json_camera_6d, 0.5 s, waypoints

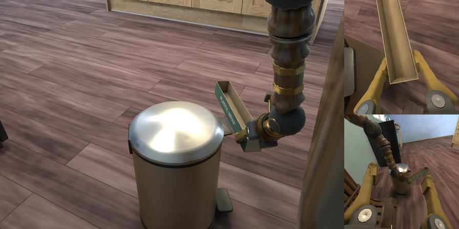R 527 -109 460, -89 -19 41, 44 -16 88, 100. L 216 62 820, -11 26 96, 99 -5 13, 47. Camera 848, -2 -80 -59
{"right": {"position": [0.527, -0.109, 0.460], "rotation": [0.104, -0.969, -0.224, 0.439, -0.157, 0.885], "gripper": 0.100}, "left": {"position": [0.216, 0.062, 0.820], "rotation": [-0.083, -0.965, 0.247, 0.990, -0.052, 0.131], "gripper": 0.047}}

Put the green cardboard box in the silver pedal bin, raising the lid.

{"right": {"position": [0.527, -0.109, 0.460], "rotation": [0.104, -0.969, -0.225, 0.440, -0.158, 0.884], "gripper": 0.100}, "left": {"position": [0.207, 0.081, 0.820], "rotation": [-0.206, -0.969, 0.135, 0.961, -0.175, 0.214], "gripper": 0.045}}
